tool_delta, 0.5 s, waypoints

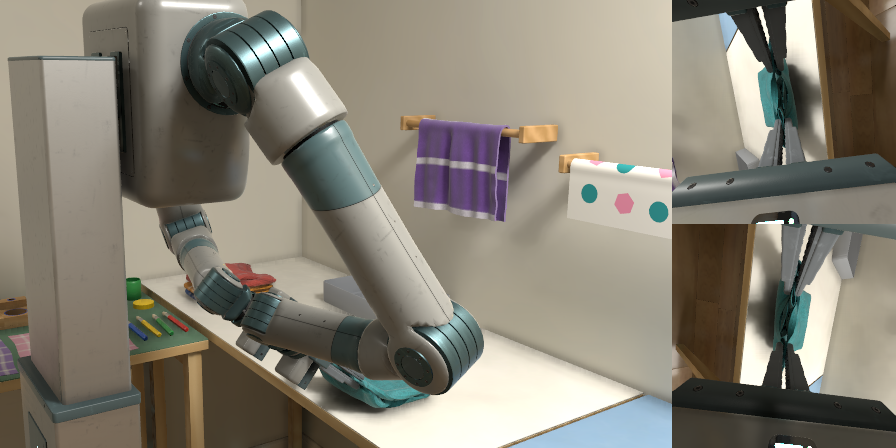R 36 557 1301, 56 63 54, 53 -77 35, 6. L -26 556 1391, 71 63 31, -53 77 -35, 6. Base. Camera 631, 0 20 98, 100 -1 0

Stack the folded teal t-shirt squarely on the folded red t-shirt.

R497675526568499509498 L497325527432500491498 B500500500
